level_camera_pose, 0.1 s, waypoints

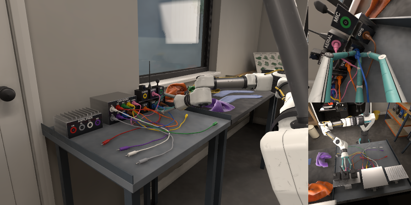R 17 336 1130, -72 35 60, 27 94 -23, 8, tips 0 -20 199, 4 3 199, -5 3 199. Base. Camera 357, 0 26 97, 100 0 0
R504584532428535560527594477008t500500500i500500500m500500500 B500500500

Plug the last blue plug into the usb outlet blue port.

R504584533428535560527594477000t500504500i494496498m506497498
